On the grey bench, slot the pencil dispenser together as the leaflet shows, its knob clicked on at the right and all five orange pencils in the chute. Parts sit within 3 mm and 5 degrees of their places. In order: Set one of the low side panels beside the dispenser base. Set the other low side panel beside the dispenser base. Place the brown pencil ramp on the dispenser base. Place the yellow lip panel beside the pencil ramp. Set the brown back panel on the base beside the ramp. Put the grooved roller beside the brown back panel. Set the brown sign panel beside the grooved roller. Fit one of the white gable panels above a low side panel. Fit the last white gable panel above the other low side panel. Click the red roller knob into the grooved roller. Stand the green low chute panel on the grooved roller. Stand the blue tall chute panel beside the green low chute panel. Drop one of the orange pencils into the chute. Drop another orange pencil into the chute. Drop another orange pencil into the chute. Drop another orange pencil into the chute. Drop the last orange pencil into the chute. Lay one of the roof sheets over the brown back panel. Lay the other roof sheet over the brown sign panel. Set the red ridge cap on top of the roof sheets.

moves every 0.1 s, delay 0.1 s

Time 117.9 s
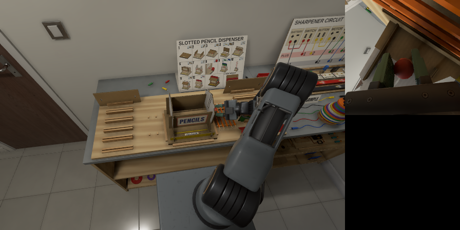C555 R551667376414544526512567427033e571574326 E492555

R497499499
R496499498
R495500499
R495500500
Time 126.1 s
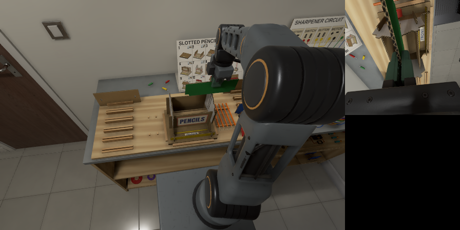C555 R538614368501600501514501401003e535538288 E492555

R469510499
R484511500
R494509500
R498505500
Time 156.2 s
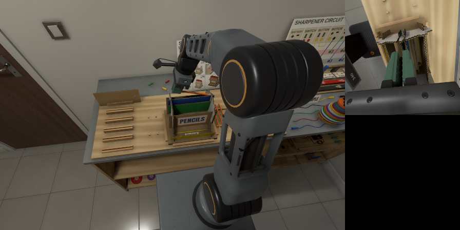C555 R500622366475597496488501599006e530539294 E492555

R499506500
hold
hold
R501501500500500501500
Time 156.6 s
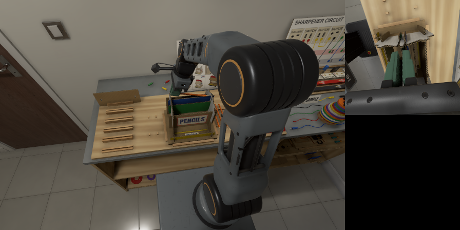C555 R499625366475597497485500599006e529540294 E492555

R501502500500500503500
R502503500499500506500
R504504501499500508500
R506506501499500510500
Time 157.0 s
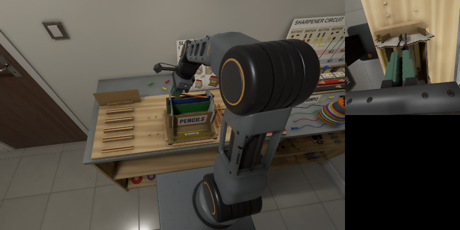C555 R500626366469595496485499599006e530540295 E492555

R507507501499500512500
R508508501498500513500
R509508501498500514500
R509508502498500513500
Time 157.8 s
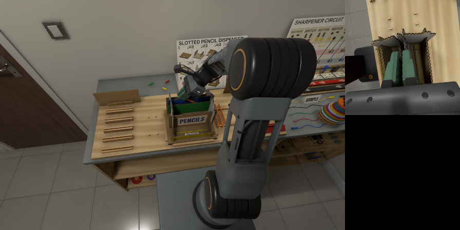C555 R506632367439579492485499599006e535543303 E492555

hold
hold
hold
R500501500
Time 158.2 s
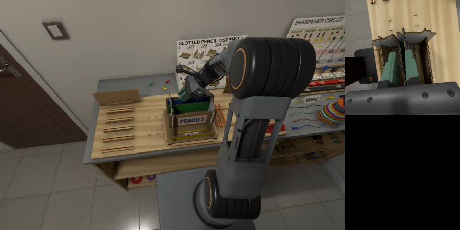C555 R506632367438578492485499599013e536543304 E492555

hold
R500500500
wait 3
R503497501499501500500
R507495503498503499500
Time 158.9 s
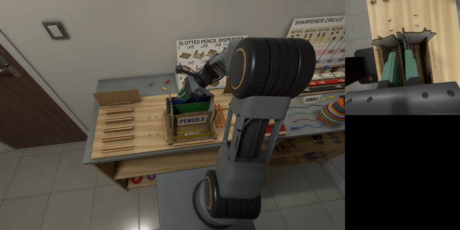C555 R506632367438578492485499599013e536543304 E492555

R517494509495507498500
R528494514492512497500
R540496519490517496500
R547498523488521496500
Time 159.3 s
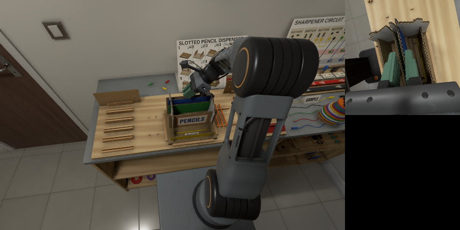C555 R514630371439579492496506600013e538544305 E492555

R549499524487522495500
R551501525486522495500
R548505523487522495500
R545512522487523495500
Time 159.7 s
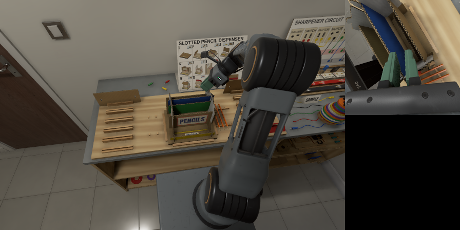C555 R535629381443582496529524593013e546549311 E492555

R538523519486523495500
R530535515486522495500
R525545512487522494500
R522550510487523494500
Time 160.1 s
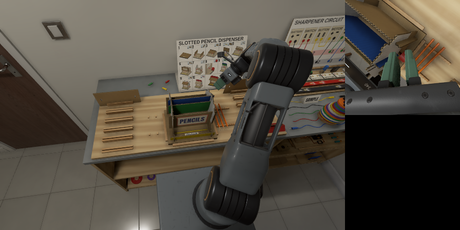C555 R552638389448586497559538571013e553557320 E492555

R520552510487523495500
R520553510487522495500
R519549509488520495500
R516543507489518495500
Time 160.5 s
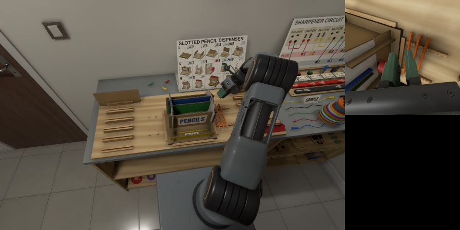C555 R561660394454589496581544538013e559571330 E492555

R511531505492514496500
R507520504496509498500
R503510502498504499500
hold
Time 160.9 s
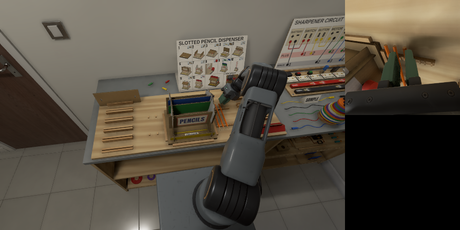C555 R567674397457590494589543514013e562582335 E492555

hold
hold
R499502500
R497506499
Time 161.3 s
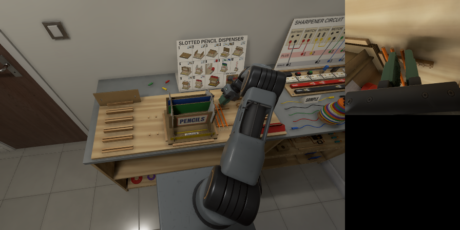C555 R567675397458590494589543513013e562583336 E492555

R495510499
R494512499
R495510499
R496507499
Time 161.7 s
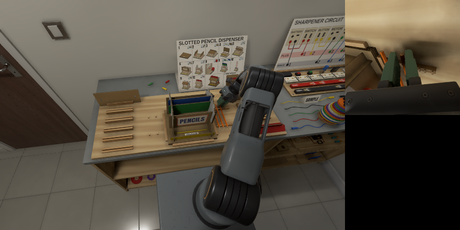C555 R565679397458590494589543513013e562584336 E492555

hold
hold
R500500500500500500487
hold
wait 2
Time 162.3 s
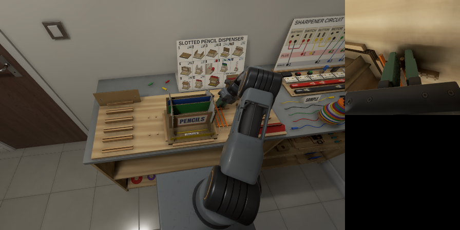C555 R564680396458590494589543513013e561585337 E492555

hold
hold
hold
hold
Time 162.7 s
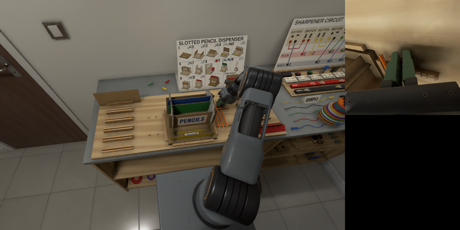C555 R564680396458590494589543513006e561585337 E492555

R499496500501499500500
R498489500501498500500
R495477498502495499500
R492466496503491499500
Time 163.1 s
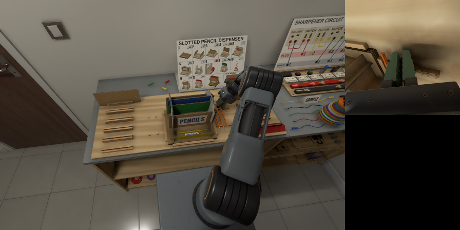C555 R564678396458590494589543515006e561583336 E492555

R488456494505486499500
R484449493507482499500
R483445492507479499500
R482445491507479500500
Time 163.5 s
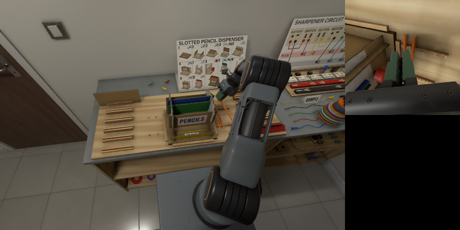C555 R559660394461592493585539536006e556569330 E492555

R482446492507479500500
R482446491507479499500
R481447491507479499500
R479450490507479499500
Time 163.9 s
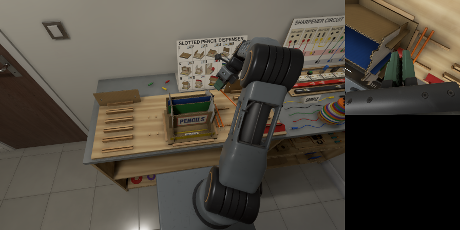C555 R551636390465593492569532564006e549556320 E492555

R473460488507479499500
R465472485508479499500
R457485481508479500500
R452494478507480500500
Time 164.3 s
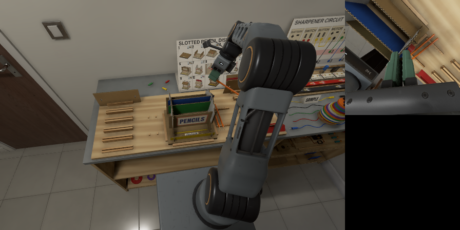C555 R539619384469595492546522586006e541547309 E492555

R448498477507480499500
R447500477508479499500
R449502478508479499500
R453504479507480499500
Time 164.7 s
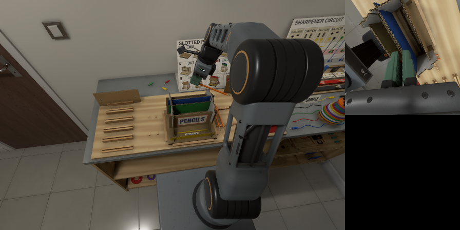C555 R517618374473596494517511598006e534541298 E492555

R463509484506483500500
R474514489505486500500
R486514494503490500500
R495511498502495500500
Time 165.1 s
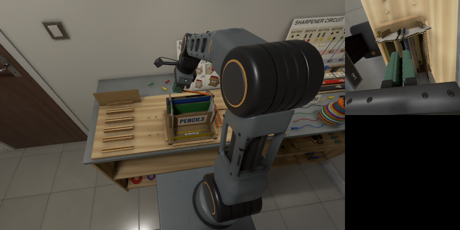C555 R501622367475597496490501599006e529539294 E492555

R499506500
hold
hold
R501501500500500501500
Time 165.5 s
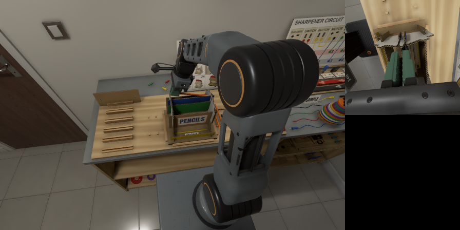C555 R499625366475597497485499599006e529540294 E492555

R501502500500500503500
R503504500499500506500
R505507501499500509500
R507510501498500513500
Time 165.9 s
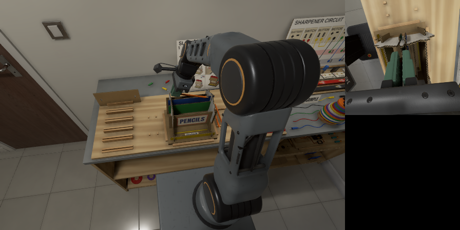C555 R500626366469595496485499599006e530540295 E492555

R508511501498500515500
R509510501498500514500
R508510501498500512500
R506507501499500509500
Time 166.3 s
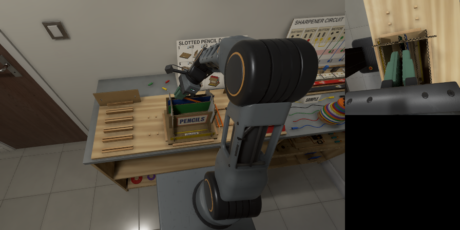C555 R503631367450586493485499599006e532541299 E492555

R505505501499500506510
R503502500500500503507
R501501500
hold
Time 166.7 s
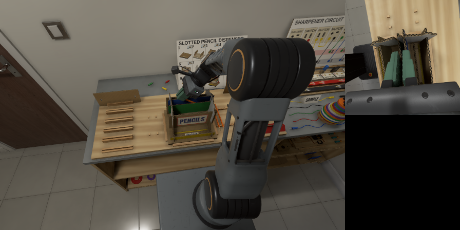C555 R505632367443582492485499599007e534543302 E492555

hold
hold
hold
hold
R502497502499501500500
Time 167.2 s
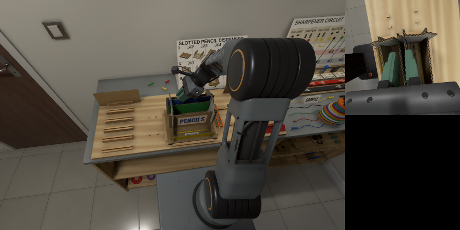C555 R505632367443582492485499599013e534543302 E492555

R507494504498503500500
R517490508496508499500
R528488514493513498500
R538489520490517497500
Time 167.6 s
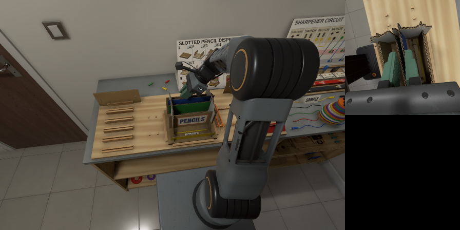C555 R510629370444582494494504600013e536543302 E492555

R546491524488520496500
R550494526487523496500
R550499525487523496500
R546507523487523496500
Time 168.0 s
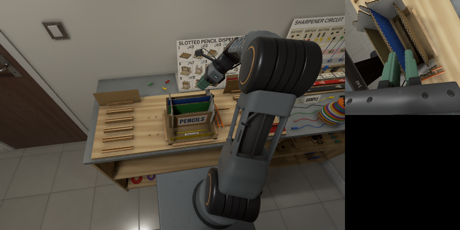C555 R530626380447584496526521594013e542546307 E492555

R541516521487523496500
R533529517487522496500
R526540514487523495500
R522549511488523495500
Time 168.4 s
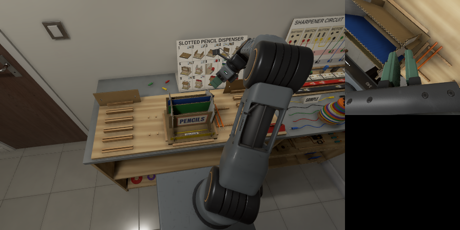C555 R547635389450587496557536574013e549553317 E492555

R519552509488523496500
R518553509487523496500
R518554509487523495500
R516550508489521496500
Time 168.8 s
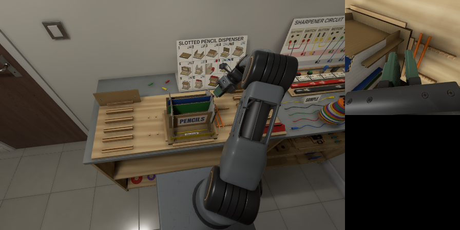C555 R556657393455589495580543542013e555565327 E492555

R514543507491518496500
R510531505493513497500
R506521503495509498500
R503509502
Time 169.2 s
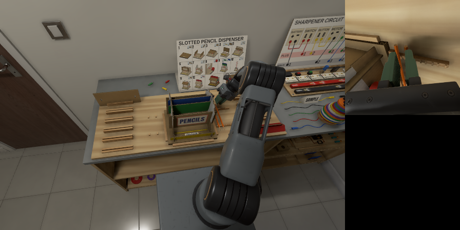C555 R561673396458590494589543516013e559578334 E492555

hold
hold
hold
R498503500
R497506500
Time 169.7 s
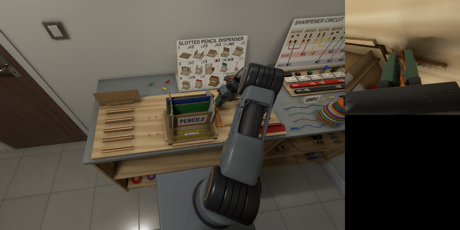C555 R562675396458591494590542514013e559580335 E492555

R496510499
R495512499
R495510499
R496507499
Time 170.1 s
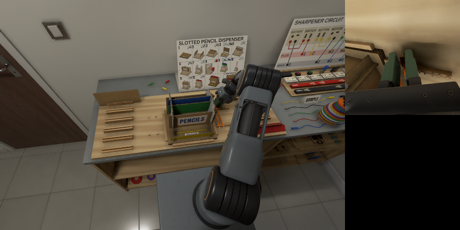C555 R560679396458591494589543514013e559582336 E492555

hold
hold
R500500500500500500487
hold
hold
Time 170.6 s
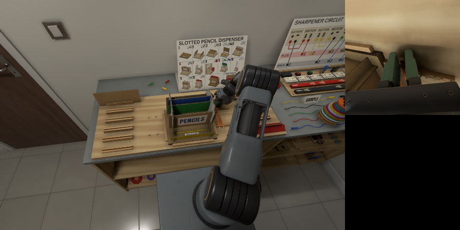C555 R559681396458591494590542514013e559583337 E492555

hold
hold
hold
hold
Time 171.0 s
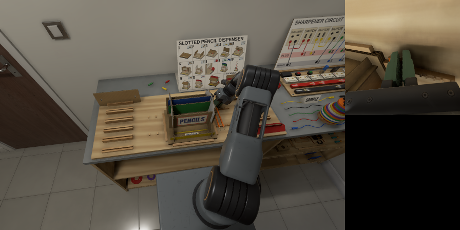C555 R559681396458591494590542514006e559583337 E492555

hold
R499495500
R498488499501498500500
R495475497502494500500
R492463496504489500500
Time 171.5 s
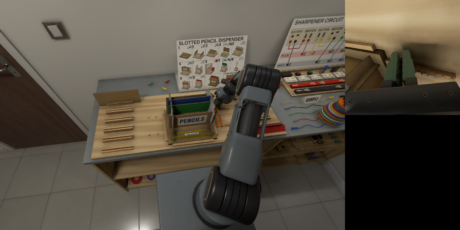C555 R559678396458591494589542515006e558581336 E492555

R487452494506483499500
R484445492507479499500
R483441491508478499500
R482440491508477499500
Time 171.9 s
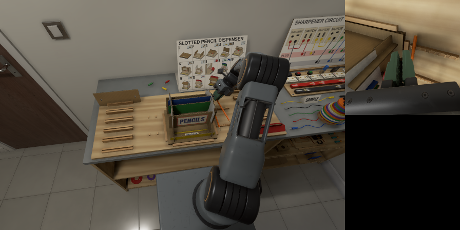C555 R554659393461592493584539539006e553567329 E492555

R482440491508477499500
R481441491508476499500
R478446489508476499500
R473454487509477499500
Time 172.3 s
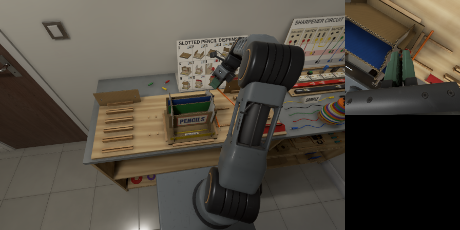C555 R546633388466594492565530569006e546553317 E492555

R465468484509477499500
R457481480508477499500
R450492477508477499500
R446498474508477500500
